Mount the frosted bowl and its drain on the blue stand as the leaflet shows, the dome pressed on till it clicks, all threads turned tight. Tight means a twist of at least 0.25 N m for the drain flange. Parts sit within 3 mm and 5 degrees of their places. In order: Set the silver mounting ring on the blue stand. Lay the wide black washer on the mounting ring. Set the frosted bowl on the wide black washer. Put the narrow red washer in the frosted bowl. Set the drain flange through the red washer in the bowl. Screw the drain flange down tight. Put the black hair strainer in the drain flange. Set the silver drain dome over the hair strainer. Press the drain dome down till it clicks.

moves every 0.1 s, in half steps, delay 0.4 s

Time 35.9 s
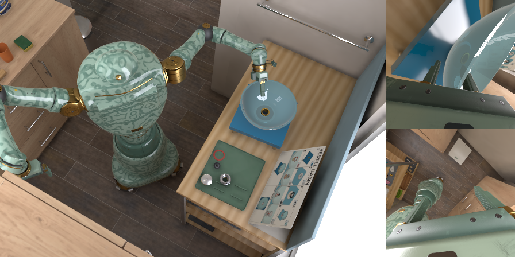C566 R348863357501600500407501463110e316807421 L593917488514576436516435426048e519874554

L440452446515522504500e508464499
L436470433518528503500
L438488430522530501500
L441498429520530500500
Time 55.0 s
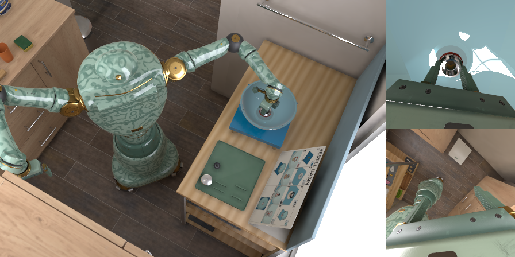C566 R348863357501600500407501463110e316807421 L599920466500600500571500571047e553853521

L502500501500600500500
L502500501502600501500
L502500501502600501500
L502500501502602501500e502500497
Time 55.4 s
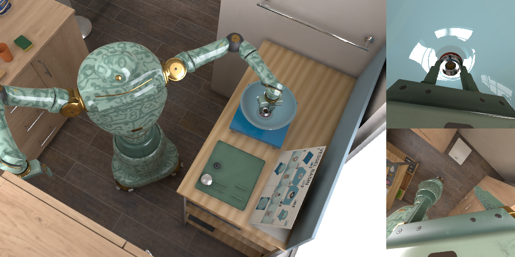C566 R348863357501600500407501463110e316807422 L599920466500600500600500504047e553853521

L502500501502600501500
L502500501502600501500
L502500501502598501500
L502500501502594501500e502504497
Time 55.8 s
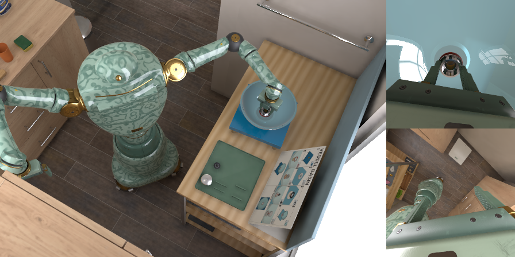C566 R348863357501600500407501463110e316807422 L599920466501600500575499434047e552852521

L502500501502560501500
hold
hold
hold
